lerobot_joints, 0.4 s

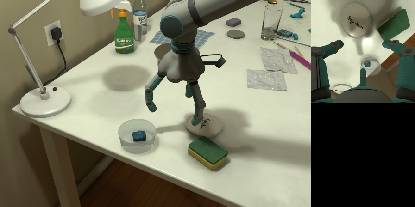R joints -9 33 17 72 0 58 -83, 667 37 101, 1 1 -100, -3 100 1, 128, tips 0 -74 179, 63 36 179, -64 37 179. Camera 364 723 660, 39 -70 -59, -87 -48 0
{"j1.pos": -9.2, "j2.pos": 33.0, "j3.pos": 17.1, "j4.pos": 71.6, "j5.pos": 0.4, "j6.pos": 57.9, "j7.pos": -82.8, "grip.pos": 69, "thumb_x.pos": 0.0, "thumb_y.pos": -74.0, "thumb_z.pos": 178.8, "index_x.pos": 63.4, "index_y.pos": 36.4, "index_z.pos": 178.9, "middle_x.pos": -63.9, "middle_y.pos": 36.8, "middle_z.pos": 178.8}

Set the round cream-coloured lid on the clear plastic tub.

{"j1.pos": -4.3, "j2.pos": 24.9, "j3.pos": 20.7, "j4.pos": 81.5, "j5.pos": 0.0, "j6.pos": 52.9, "j7.pos": -88.4, "grip.pos": 70, "thumb_x.pos": 0.0, "thumb_y.pos": -74.2, "thumb_z.pos": 178.6, "index_x.pos": 63.9, "index_y.pos": 36.7, "index_z.pos": 178.8, "middle_x.pos": -64.1, "middle_y.pos": 36.9, "middle_z.pos": 178.5}
